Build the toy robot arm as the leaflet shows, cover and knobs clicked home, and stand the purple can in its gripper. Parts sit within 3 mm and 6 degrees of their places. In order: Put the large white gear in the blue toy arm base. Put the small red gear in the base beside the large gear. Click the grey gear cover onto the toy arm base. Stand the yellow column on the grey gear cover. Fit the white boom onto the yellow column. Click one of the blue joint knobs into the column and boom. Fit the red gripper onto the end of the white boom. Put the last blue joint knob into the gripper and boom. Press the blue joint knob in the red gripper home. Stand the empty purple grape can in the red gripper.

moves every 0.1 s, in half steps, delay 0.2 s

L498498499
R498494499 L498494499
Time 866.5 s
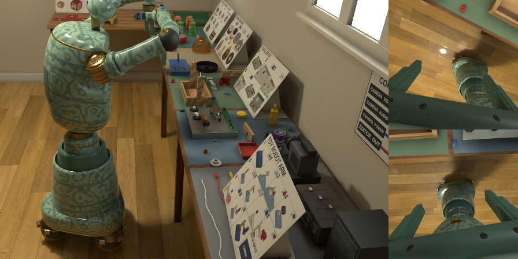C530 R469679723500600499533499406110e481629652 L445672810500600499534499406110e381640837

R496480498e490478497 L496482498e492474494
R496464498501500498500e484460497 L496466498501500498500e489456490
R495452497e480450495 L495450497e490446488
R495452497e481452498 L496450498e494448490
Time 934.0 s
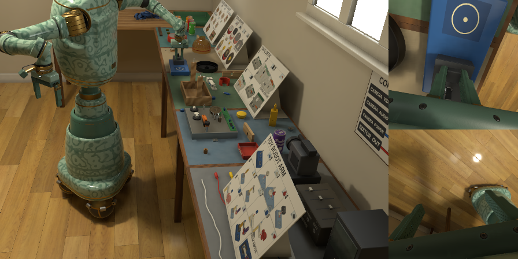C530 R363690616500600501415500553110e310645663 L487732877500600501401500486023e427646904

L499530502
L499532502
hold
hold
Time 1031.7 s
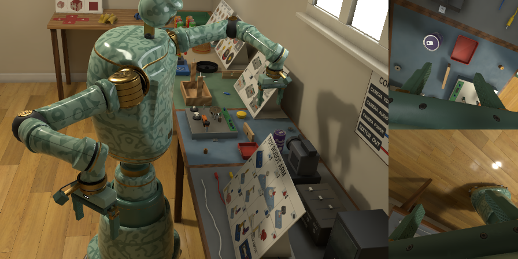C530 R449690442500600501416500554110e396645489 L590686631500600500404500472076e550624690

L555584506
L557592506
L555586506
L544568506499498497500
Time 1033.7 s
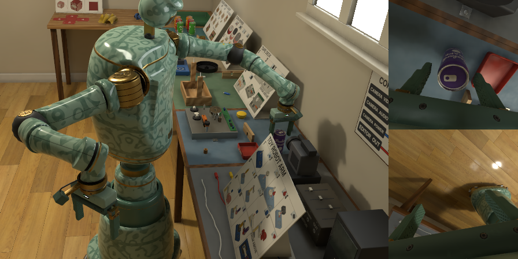C530 R449690442500600501416500554110e396645489 L608726633500600500404500471076e554649676

hold
hold
L498498499500500500473
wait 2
L499500502
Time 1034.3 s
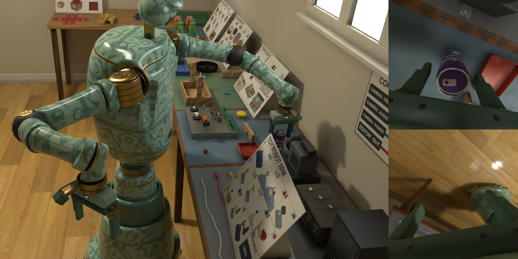C530 R449690442500600501416500554110e396645489 L608727633500600500404500471076e554650676

hold
hold
L500500500
hold
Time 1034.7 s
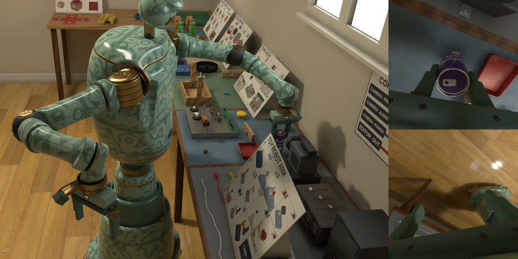C530 R449690442500600501416500554110e396645489 L608728633500600500404500471051e554650676

hold
L500478500e503480504
L500450500
L498420504
L494402513
L488392525
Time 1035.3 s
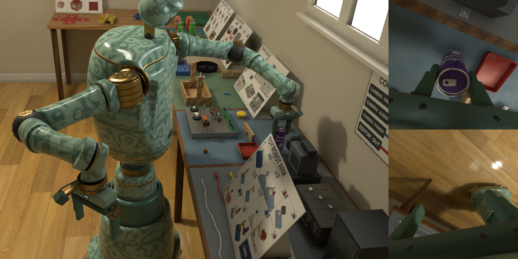C530 R449690442500600501416500554110e396645489 L608718633500600500404500471051e554644679

L479392539
L470398557502504501500
L462408568502508501500
L456418581503510504500e458454573
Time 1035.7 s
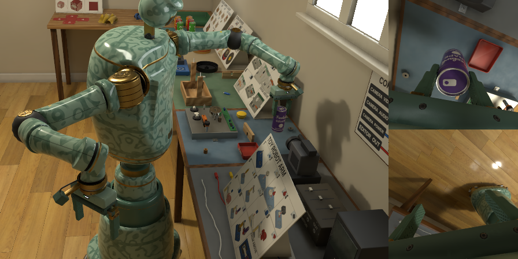C530 R449690442500600501416500554110e396645489 L604696641501600500404501472051e551632690

L452430590503510504500e450462576
L449440595503508504500
L448446599504508502500
L447448601504510502500
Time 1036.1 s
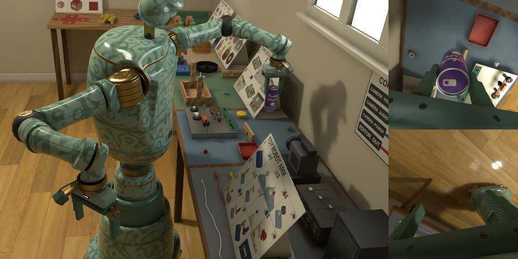C530 R449690442500600501416500554110e396645489 L594680659500600502402501478051e540624707

L448450599503510504500
L450454594503508504500
L455458585504508502500
L464468565504506502500
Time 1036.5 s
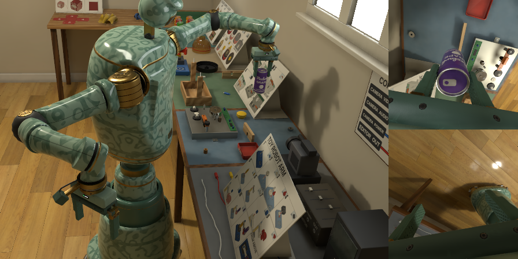C530 R449690442500600501416500554110e396645489 L583670680500600503401501485051e525624721

L476478546
L489488523
L496496509
hold
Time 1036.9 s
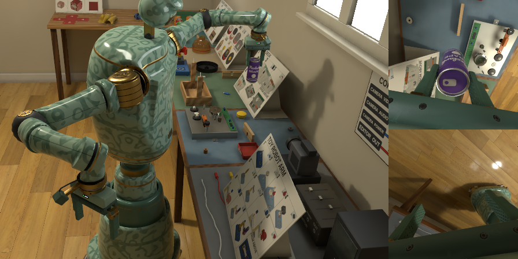C530 R449690442500600501416500554110e396645489 L578665690500600504401500488051e518625727

hold
hold
B499501500
B497504500
B494507500
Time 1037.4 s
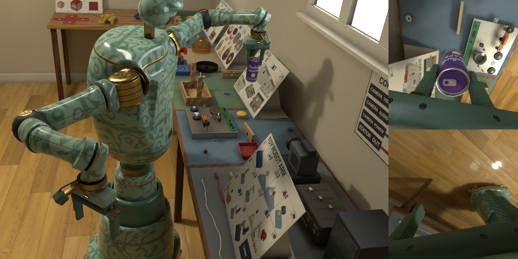C530 R449690442500600501416500554110e396645490 L578665691499600505401500487051e518625727

B492509500
B490512500
B488515500
B485517500
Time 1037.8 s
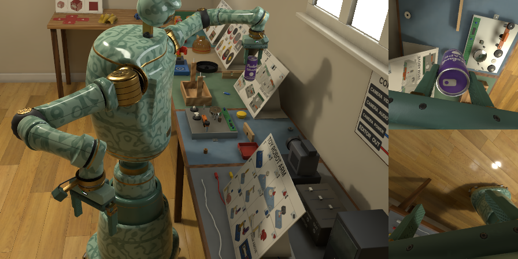C530 R447690446500600501416500554110e394645494 L575665695499600505401500487051e516625731

B483520500
B481523501
B479525501
B477526500
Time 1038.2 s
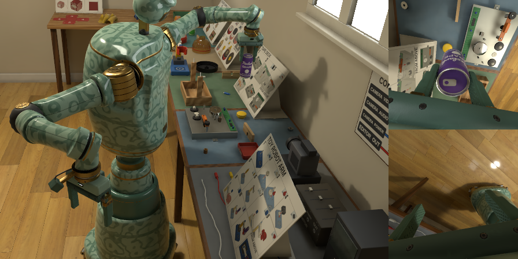C530 R442690456500600501415500553110e389645504 L570665705499600505401500487051e511625741

B475529500
B473531500
B472533500
B471535501
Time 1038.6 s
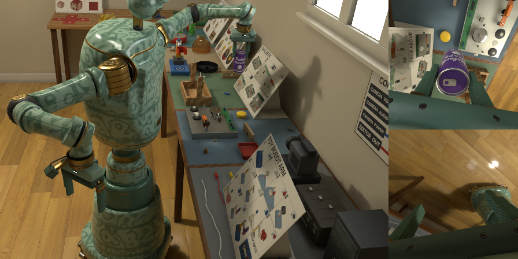C530 R434690470500600501415500553110e381645518 L562665719499600505401500487051e503625755

B469536501
B468538500
B467539500
B467539501
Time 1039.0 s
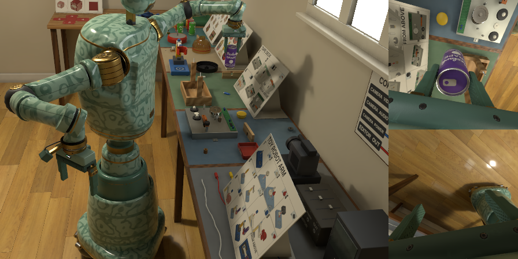C530 R425690488500600501415500553110e371645535 L553665737499600505401500487051e493625773

B466540501
B465541500
B464541500
B464542501
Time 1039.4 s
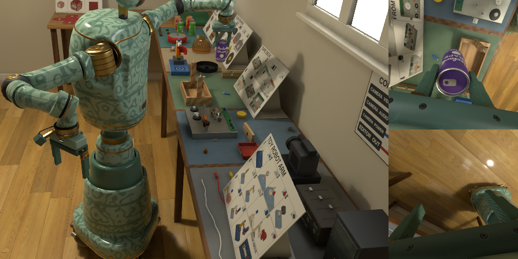C530 R414690507500600501415500553110e361645555 L542665757499600505401500487051e482625792

B465542501
B465542500
B465541500
B465540501
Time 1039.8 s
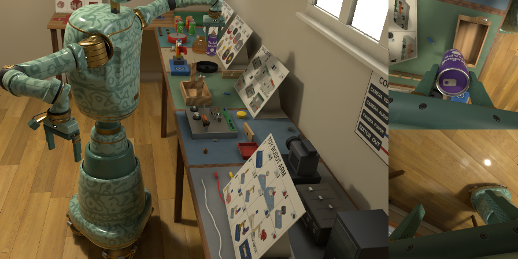C530 R403690528500600501415500553110e350645575 L530665778499600505401500487051e470625813

B466540501
B467540500
B468538500
B469536500
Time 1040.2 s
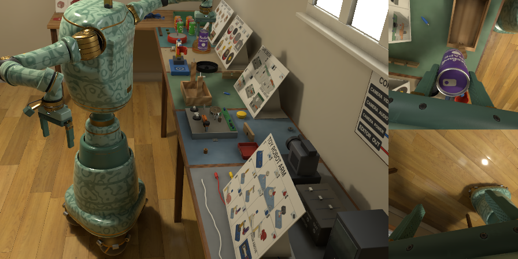C530 R392690548500600501415500553110e339645595 L519665798499600505401500487051e459625833

B470535501
B471534501
B473532500
B474530500
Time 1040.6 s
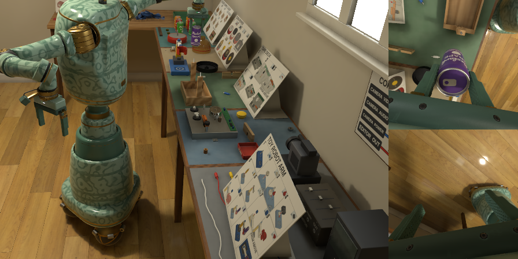C530 R383690565500600501415500553110e329645612 L509665815499600505401500487051e449625851

B476527500
B478526500
B481524500
B482522501
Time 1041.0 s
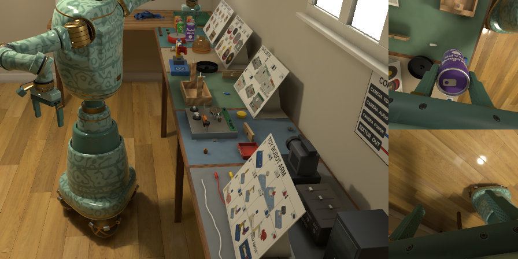C530 R375690579500600501415500553110e322645626 L501665829500600505401500487051e442625864

B484518501
B486516500
B488513500
B491511500
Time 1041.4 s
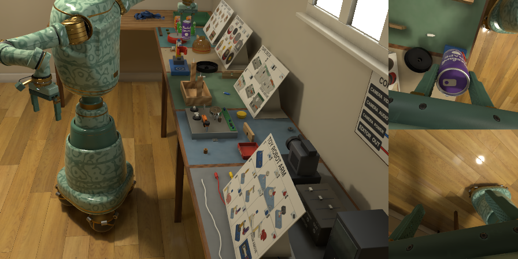C530 R370690589500600501415500553110e317645636 L496665839499600505401500486051e436625874

B493508500
B496505500
B498502500
hold
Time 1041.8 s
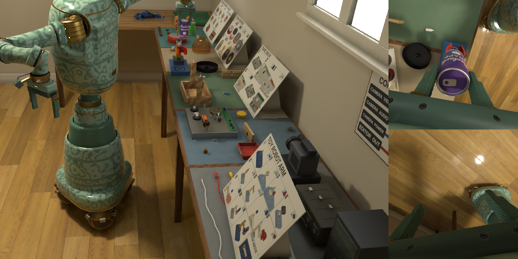C530 R368690593500600501415500553110e314645640 L494665843499600505401500486051e434625878

hold
hold
L494524504
L488546506500502500500
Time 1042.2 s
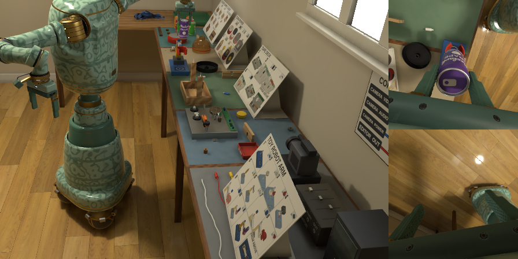C530 R368690593500600501415500553110e314645640 L494665843499600505401500486051e434625878

L486554506
L488546503
L492528503
hold
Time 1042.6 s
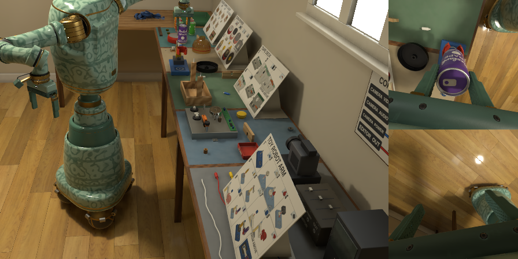C530 R368690593500600501415500553110e314645640 L491675844499600505401500487051e431629880

hold
hold
L504512500
L506524501
L504528502502500501500
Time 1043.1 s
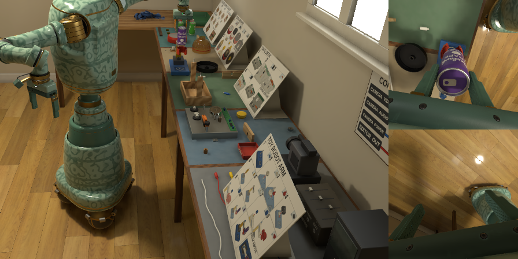C530 R368690593500600501415500553110e314645640 L491677844500600505401500487051e431630881

L502524501
L499524502
L499526502
L499526502
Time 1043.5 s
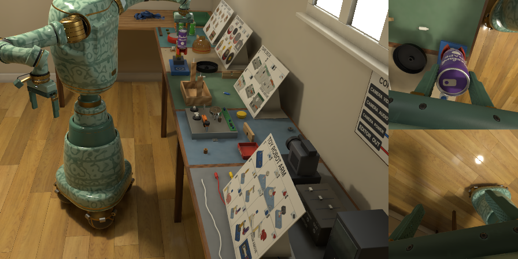C530 R368690593500600501415500553110e314645640 L492682844499600506401500487051e431631880

L500522500
L499516502
L499512502
L500506500
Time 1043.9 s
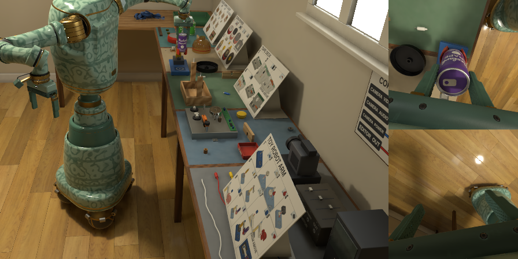C530 R368690593500600501415500553110e314645640 L492688844499600506401500487051e431633881

hold
hold
hold
hold
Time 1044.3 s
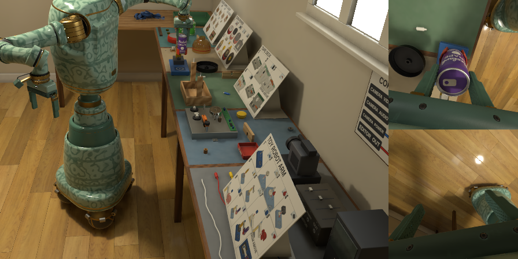C530 R368690593500600501415500553110e314645640 L492689844499600506401500487051e431633881

L499500502500500500514
hold
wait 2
L498496499
L498476499
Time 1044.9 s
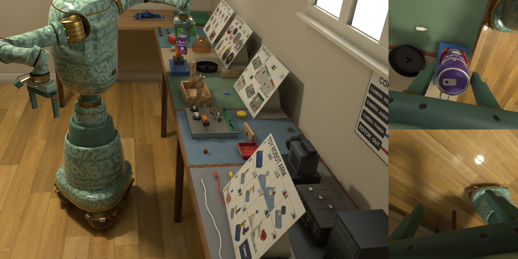C530 R368690593500600501415500553110e314645640 L492689845499600506401500487065e431633881

L498450499
L495418497
L483404494500500500531
L452418484
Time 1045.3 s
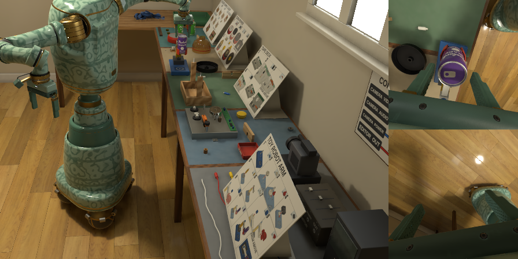C530 R368690593500600501415500553110e314645640 L491679844499600506401500487065e431631881

L427442476500500500533
L429468477
L447486481
L472498489
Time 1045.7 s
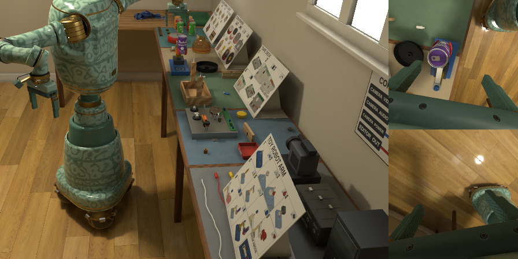C530 R368690593500600501415500553110e314645640 L479666840500600506401501487110e425629883

L488500497
hold
hold
L500500500
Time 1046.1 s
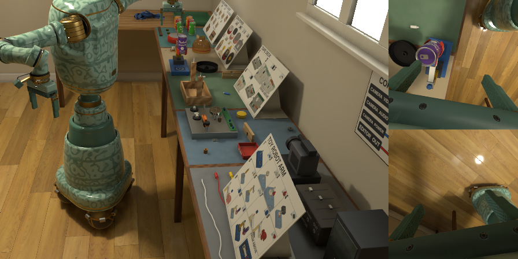C530 R368690593500600501415500553110e314645640 L475665839500600506401500487110e424630884

hold
hold
hold
hold
hold
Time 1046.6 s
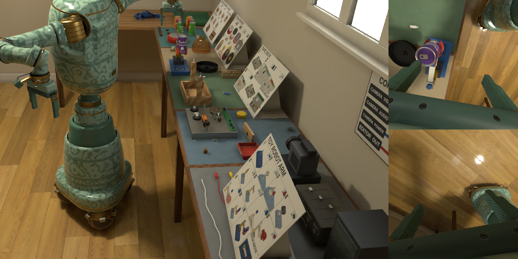C530 R368690593500600501415500553110e314645640 L475665839499600506401500487110e424630884

hold
hold
hold
hold
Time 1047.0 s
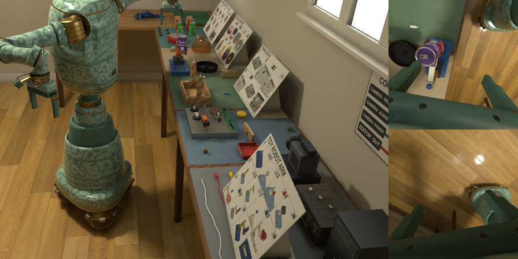C530 R368690593500600501415500553110e314645640 L475665839499600506401500487110e424630884

hold
hold
hold
hold
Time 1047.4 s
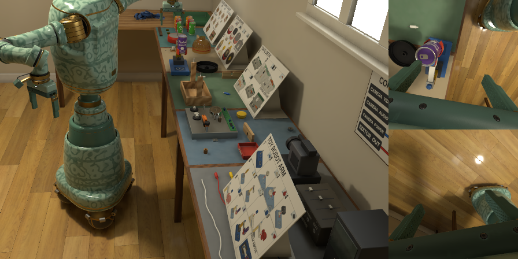C530 R368690593500600501415500553110e314645640 L475665839499600506401500487110e424630884

done
